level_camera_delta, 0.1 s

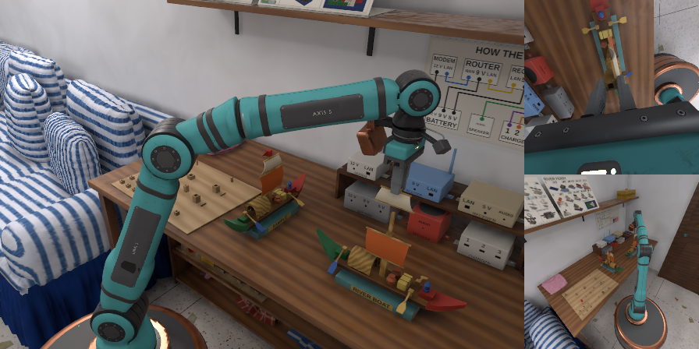R 315 499 847, -1 100 -1, -65 -2 -76, 19. Base. Camera 1609, 0 48 88, 100 1 0

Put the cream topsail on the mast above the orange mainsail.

R500507500500500500481 B500500500
